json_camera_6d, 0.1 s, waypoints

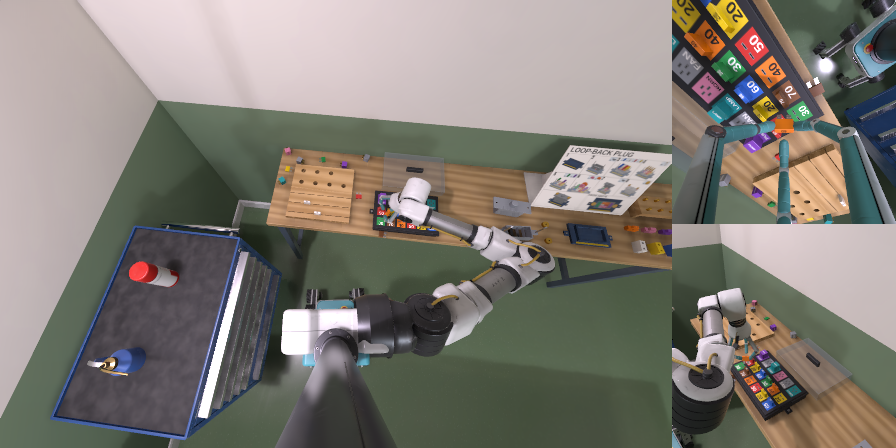R 221 -56 1090, -13 16 98, -95 27 -17, 28, tips 0 -22 199, 19 12 200, -15 8 198. Base. Camera 1094, 0 -36 -93
{"arm": {"position": [0.221, -0.056, 1.090], "rotation": [0.293, 0.949, -0.119, -0.947, 0.271, -0.173], "gripper": 0.028, "thumb": [0.000, -0.022, 0.199], "index": [0.019, 0.012, 0.200], "middle": [-0.015, 0.008, 0.198]}, "base": [0.000, 0.000, 0.000]}

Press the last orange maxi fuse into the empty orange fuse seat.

{"arm": {"position": [0.281, -0.048, 1.067], "rotation": [-0.395, 0.918, 0.026, -0.918, -0.395, -0.002], "gripper": 0.013, "thumb": [0.000, -0.018, 0.198], "index": [0.015, 0.006, 0.198], "middle": [-0.015, 0.008, 0.198]}, "base": [0.000, 0.000, 0.000]}
